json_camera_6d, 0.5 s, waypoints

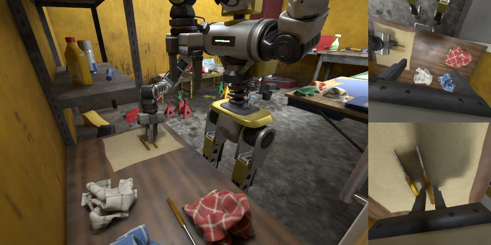R -146 74 796, 3 98 22, 86 -13 50, 19. L 0 -120 501, 2 89 46, 52 38 -76, 110. Base. Camera 1269, -2 -89 -46
{"right": {"position": [-0.146, 0.074, 0.796], "rotation": [-0.514, -0.172, 0.840, 0.857, -0.134, 0.497], "gripper": 0.019}, "left": {"position": [0.000, -0.120, 0.501], "rotation": [0.851, -0.257, 0.458, 0.525, 0.384, -0.760], "gripper": 0.110}, "base": [0.000, 0.000, 0.000]}

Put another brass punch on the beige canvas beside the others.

{"right": {"position": [-0.145, 0.034, 0.813], "rotation": [-0.478, -0.240, 0.845, 0.878, -0.094, 0.470], "gripper": 0.035}, "left": {"position": [0.000, -0.120, 0.501], "rotation": [0.851, -0.257, 0.458, 0.525, 0.384, -0.760], "gripper": 0.110}, "base": [0.000, 0.000, 0.000]}
